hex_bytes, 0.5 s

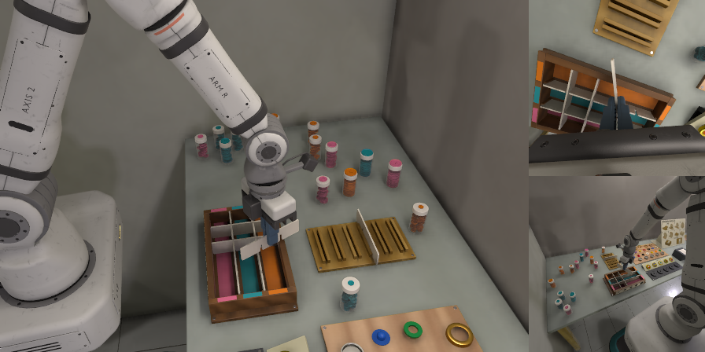R -18 635 624, 1 100 0, 55 0 -84, 2. Base. Camera 704, -3 61 79, 100 5 0

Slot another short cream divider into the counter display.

6207757F880A7F3C60FF8800800800
